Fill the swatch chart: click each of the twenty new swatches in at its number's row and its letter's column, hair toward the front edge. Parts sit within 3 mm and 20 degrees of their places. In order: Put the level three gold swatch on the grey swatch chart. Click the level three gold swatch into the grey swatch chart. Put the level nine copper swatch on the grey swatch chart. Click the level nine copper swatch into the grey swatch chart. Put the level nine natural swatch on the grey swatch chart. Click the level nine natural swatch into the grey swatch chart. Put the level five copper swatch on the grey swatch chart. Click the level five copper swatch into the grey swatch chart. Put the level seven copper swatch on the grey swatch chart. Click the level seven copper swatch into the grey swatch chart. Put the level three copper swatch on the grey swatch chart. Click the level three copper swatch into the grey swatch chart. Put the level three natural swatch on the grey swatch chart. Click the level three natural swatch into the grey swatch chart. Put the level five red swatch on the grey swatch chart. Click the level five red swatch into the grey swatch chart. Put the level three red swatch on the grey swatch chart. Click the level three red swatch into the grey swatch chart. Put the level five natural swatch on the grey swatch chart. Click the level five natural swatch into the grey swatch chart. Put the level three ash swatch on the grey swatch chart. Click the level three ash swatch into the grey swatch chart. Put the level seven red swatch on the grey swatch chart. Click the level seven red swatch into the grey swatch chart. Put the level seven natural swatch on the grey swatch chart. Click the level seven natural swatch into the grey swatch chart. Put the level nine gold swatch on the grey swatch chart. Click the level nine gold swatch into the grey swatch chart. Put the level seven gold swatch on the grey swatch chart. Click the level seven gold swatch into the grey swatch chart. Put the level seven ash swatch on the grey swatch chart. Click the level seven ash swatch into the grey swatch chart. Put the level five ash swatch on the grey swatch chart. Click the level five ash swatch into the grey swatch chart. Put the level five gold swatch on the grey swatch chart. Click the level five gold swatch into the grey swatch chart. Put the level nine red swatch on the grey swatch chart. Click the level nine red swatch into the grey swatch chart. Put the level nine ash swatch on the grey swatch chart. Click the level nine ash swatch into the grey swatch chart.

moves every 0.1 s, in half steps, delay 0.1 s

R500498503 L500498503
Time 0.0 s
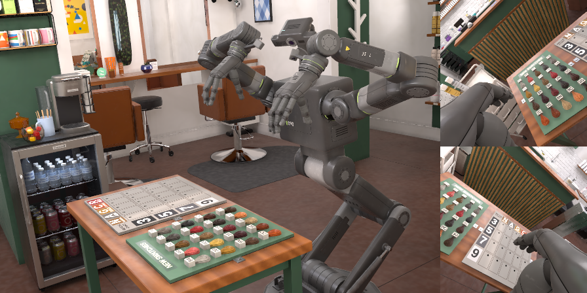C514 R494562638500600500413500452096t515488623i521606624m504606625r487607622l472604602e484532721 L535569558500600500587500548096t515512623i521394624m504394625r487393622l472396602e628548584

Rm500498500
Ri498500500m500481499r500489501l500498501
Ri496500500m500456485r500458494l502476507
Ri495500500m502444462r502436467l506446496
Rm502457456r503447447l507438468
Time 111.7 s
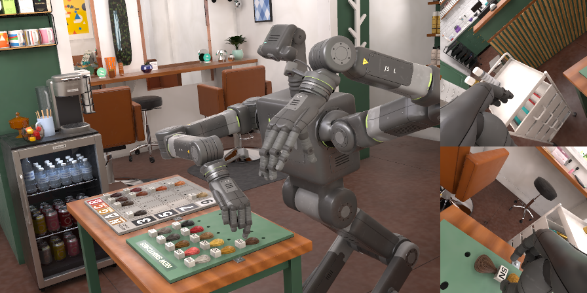C514 R496629531500600500553500415020t515522624i515572625m507543574r490540566l479539559e449590621 L523569471500600500584500554096t515512623i521394624m504394625r487393622l472396602e614548502

hold
hold
hold
R498498504
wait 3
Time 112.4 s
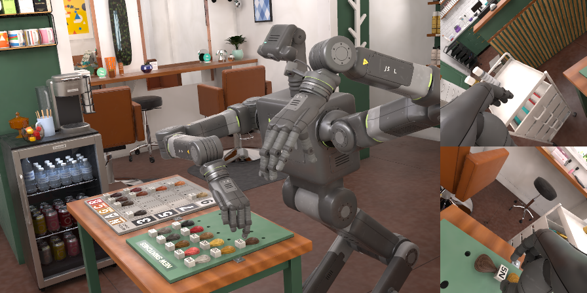C514 R496629531500600500553500415020t515522624i515572625m507543574r490540566l479539559e449590621 L523569471500600500584500554096t515512623i521394624m504394625r487393622l472396602e614548502

R503514503
R504528502t500503500i500497500
R504534502t500505500i500495500
R502526501i500495500
R501516503t500505500i500495500
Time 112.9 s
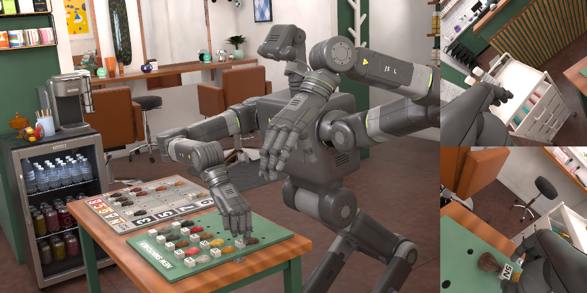C514 R496634531500600500553500415015t515526624i515568626m507543574r490540566l479539559e449593621 L523569471500600500584500554096t515512623i521394624m504394625r487393622l472396602e614548502

R500508504t500504500i500495500
Rt500504500i500495500
Rt500502499i500497499
R499498502t500508497i501491497m500500498r500501498l500500499
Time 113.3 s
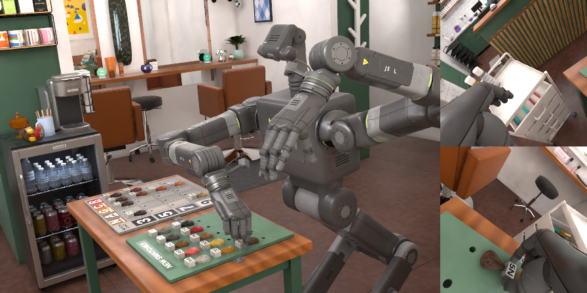C514 R497636532500600500553500415010t515529625i515565626m507543574r490540566l479539559e449594622 L523569471500600500584500554096t515512623i521394624m504394625r487393622l472396602e614548502

R499496502t501515495i502485495m500500497r500500497l500500497
R499490502t501517495i502484495l501500497
R501482503i503484495m500500497r500500497
R501474503m500500497r500500497l501501497
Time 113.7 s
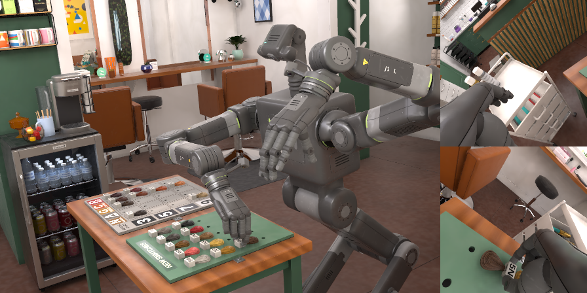C514 R496635531500600500553500415008t515530624i515563625m507543571r490540563l479539557e449593622 L523569471500600500584500554096t515512623i521394624m504394625r487393622l472396602e614548502

R498466505m500500497e499478497
R485458519m500500497r500500497e489474515
R464456541m500500497r500500497l500500498e476476538
R438470569e464490569
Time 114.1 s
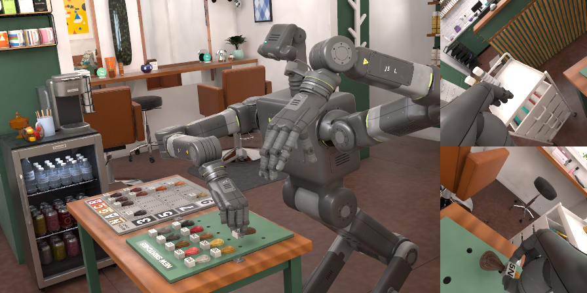C514 R493628535500600500553500415008t515530624i516563625m507543567r491540560l479540554e447589625 L523569471500600500584500554096t515512623i521394624m504394625r487393622l472396602e614548502

R419484586m500500497r499501498l500500498e461500592
R410494597e463506606
R411498600e471508608
R412500598t502516495m500501498r500501499l500501499e480508607
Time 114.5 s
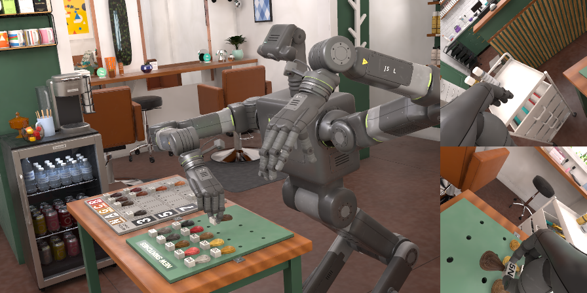C514 R476626553500600499553499415008t515530624i516563625m507543565r490541558l479540552e439590646 L523569471500600500584500554096t515512623i521394624m504394625r487393622l472396602e614548502

R412498596e488506604
R410498597e495506603
R410498597m500501499r500501499l500501499e501502599
R409500599e506500593
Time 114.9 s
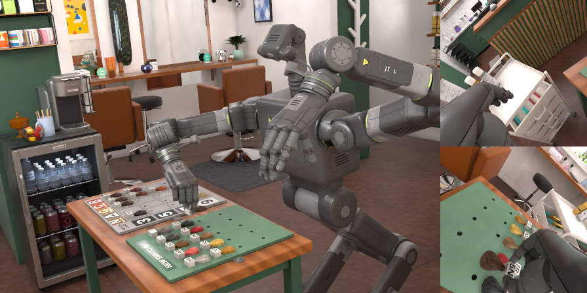C514 R458626572500600499553499415009t515530624i516563625m507545563r490541557l478541551e438591668 L523569471500600500584500554096t515512623i521394624m504394625r487393622l472396602e614548502

R412498598e511496588
R412500598
R412498596
R418504588
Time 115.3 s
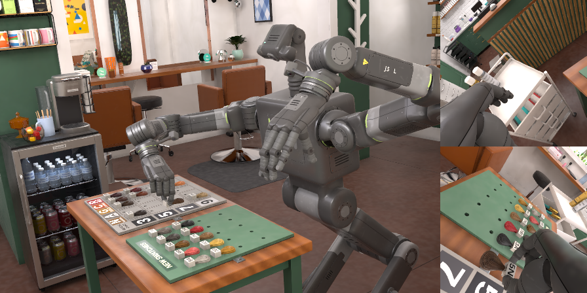C514 R440626592500600499553499415009t515530624i516563625m507545563r490542556l478542551e441591685 L523569471500600500584500554096t515512623i521394624m504394625r487393622l472396602e614549502

R432506572
R453516551
R473520531
R489516515
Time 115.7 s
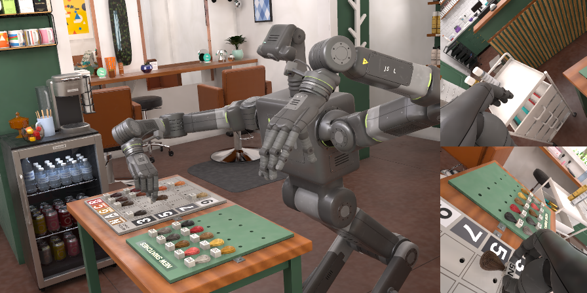C514 R429629603500600499553499415009t515530624i516563625m507545563r490542556l478542551e443592691 L523569471500600500584500554096t515512623i521394624m504394625r487393622l472396602e614549502

R498506505
hold
hold
Rt503516496r499501499
hold
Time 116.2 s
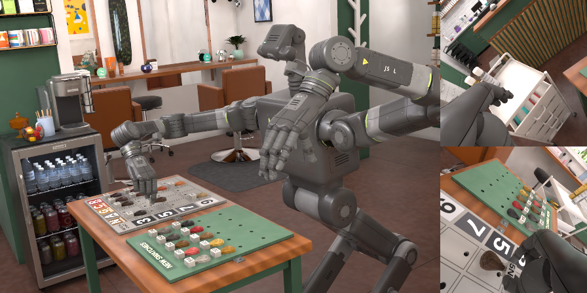C514 R429630603500600500553500415009t515530624i516563625m507545563r490542556l478542551e443592692 L523569471500600500584500554096t515512623i521394624m504394625r487393622l472396602e614548502

hold
R501498498
hold
hold
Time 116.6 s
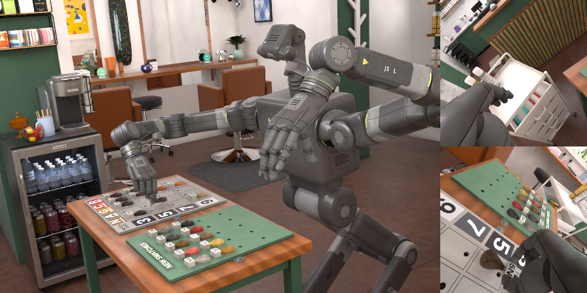C514 R429630603500600500553500415009t516530624i516563625m507545563r489543556l478542551e443592691 L523569471500600500584500554096t515512623i521394624m504394625r487393622l472396602e614548502

R501498503
hold
R501500503
R501506507
R502514510
R500518509
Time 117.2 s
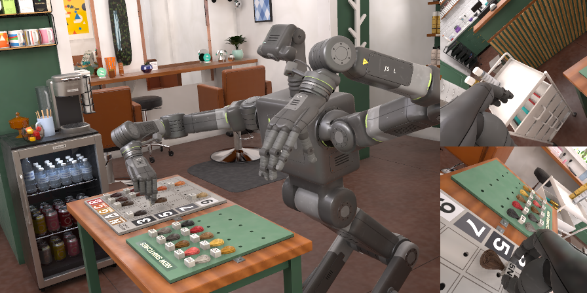C514 R429631604500600500553500415009t517530624i516563625m507545563r489543556l478542551e443593692 L523569471500600500584500554096t515512623i521394624m504394625r487393622l472396602e614548502

R500516504
R499514502
R502512501e500496500
R501510503
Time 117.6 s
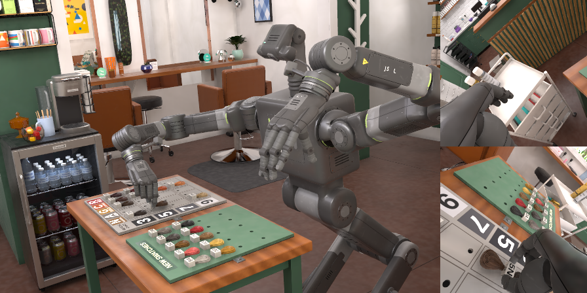C514 R429634604500600500553500415009t517530624i516563625m507545563r489543556l478542551e444593693 L523569471500600500584500554096t515512623i521394624m504394625r487393622l472396602e614548502

R499506502500500500500
hold
hold
hold
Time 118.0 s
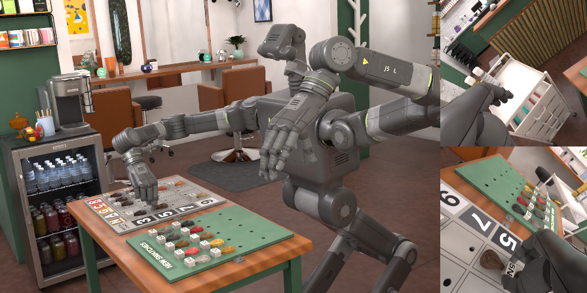C514 R429636604500600500553500415009t517530624i516564625m507545563r489543556l478542551e444593693 L523569471500600500584500554096t515512623i521394624m504394625r487393622l472396602e614548502

R502500501t501512496i501488496
Rt500504499i500496499
Rt500499500i500501500
Rt500499500i501501500
R501498503t500498500i500502500
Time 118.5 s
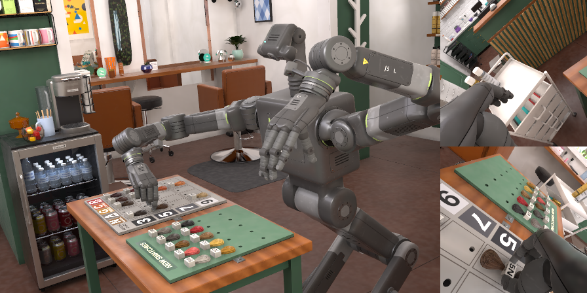C514 R429636604500600500553500415011t516529624i516565625m507545563r489543556l478542551e444593693 L523569471500600500584500554096t515512623i521394624m504394625r487393622l472396602e614548502

R501496503t500498500i500502500
R500488500496500498500t500494500i500506500m500499502r500499501l500499501
R501478498493500497500i500505500m500499505r500499502
R505474489490500493500t499496500m500499506r500500505l500499504
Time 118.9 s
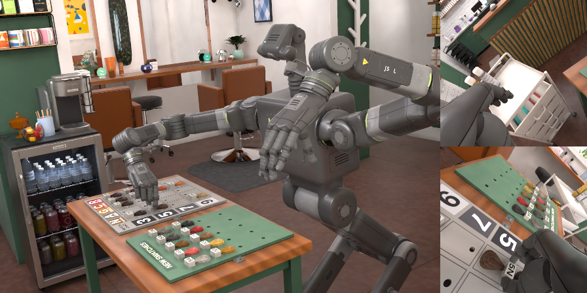C514 R429635604501600499553498415017t516525624i516569625m507545563r490542556l478541551e444593693 L523569471500600500584500554096t515512623i521394624m504394625r487393622l472396602e614548502

R511476481490500493500i499501500m499500506r500499504l501497505
R513486475492500494500m499500506r500499507l501499506
R512498479493500497500m500500505l501500503
R507510485m500500502r500499505l500501503
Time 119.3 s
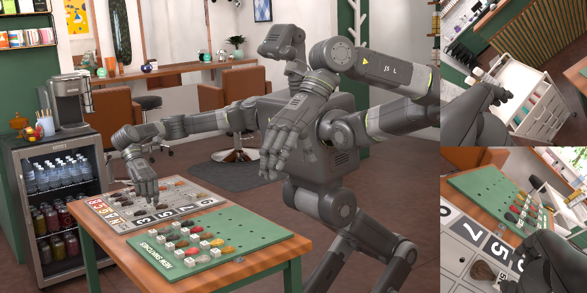C514 R431631600505600493553491416020t515522624i515571625m506544571r490541563l478539557e443594691 L523569471500600500584500554096t515512623i521394624m504394625r487393622l472396602e614548502

R503520493m500500502r500500502
R503528499
R504538502
R502540501m500500501
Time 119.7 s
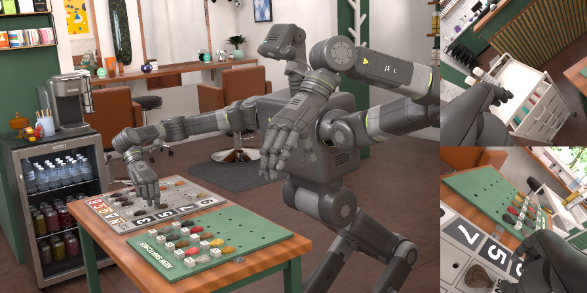C514 R431632598504599491553490416020t515522624i515571625m506544574r490541566l478540559e444595691 L523568471500600500584500554096t515512623i521394624m504394625r487393622l472396602e614548502

hold
Rt500501501l501499501
hold
hold
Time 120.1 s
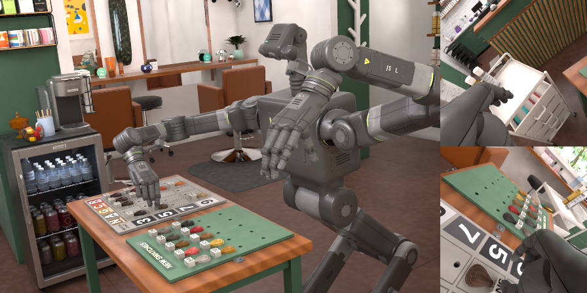C514 R431633598503600492553491415020t516522624i515571625m506543574r490541566l478539559e443595691 L523569471500600500584500554096t515512623i521394624m504394625r487393622l472396602e614548502

R502508501
R502484501t499501502
R505470494
R511464485498500499500
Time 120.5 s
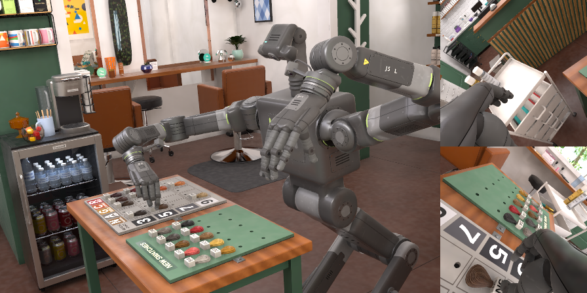C514 R431631598505600492553491416020t515522625i515571625m506544574r490541566l479539560e443594690 L523569471500600500584500554096t515512623i521394624m504394625r487393622l472396602e614548502

R527474464502500501500t500500499e488486473
R542484440505500502500e484488453
R558494416507500503500e480492432
R567496401506500505500e481494412
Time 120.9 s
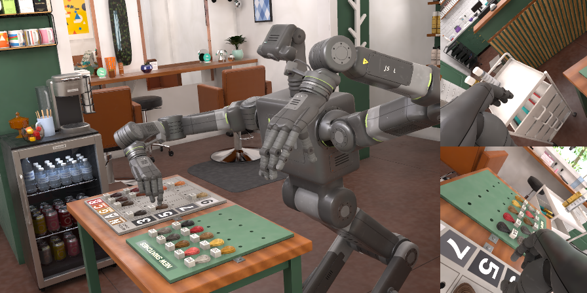C514 R437627589504600495553493416020t515523624i515571625m506543574r490541566l479539560e440592681 L523568471500600500584500554096t515512623i521394624m504394625r487393622l472396602e614548502

R565500404506500505500e485494412
R557502418505500504500e491494419
R541508444503500503500
R527512464501502503500
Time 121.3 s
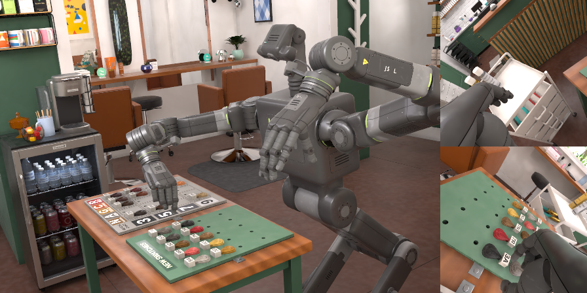C514 R450628571501600499553499415020t515523624i515571625m506544574r490541566l479539560e438591665 L523569471500600500584500554096t515512623i521394624m504394625r487393622l472396602e614548502

R512508483
R504502495500500500500
hold
hold
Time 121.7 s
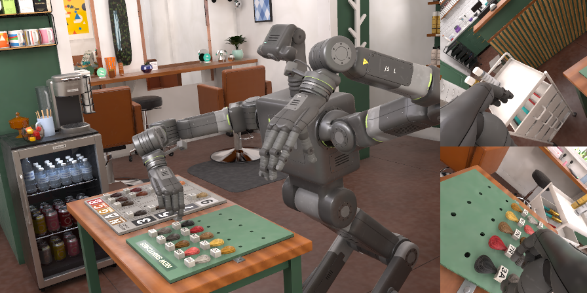C514 R452629567500600500553500415020t515523624i515571625m506544574r490541566l479539560e438592662 L523569471500600500584500554096t515512623i521394624m504394625r487393622l472396602e614548502

hold
hold
R500500504
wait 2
R500498504
hold
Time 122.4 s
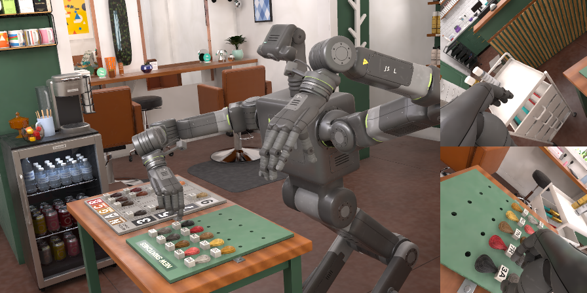C514 R452629567500600500553500415020t515523624i515571625m506544574r490541566l479539560e438592663 L523569471500600500584500554096t515512623i521394624m504394625r487393622l472396602e614548502

hold
hold
R501514503
R500528500t500502500i500497500
R499534502t500505500i500495500
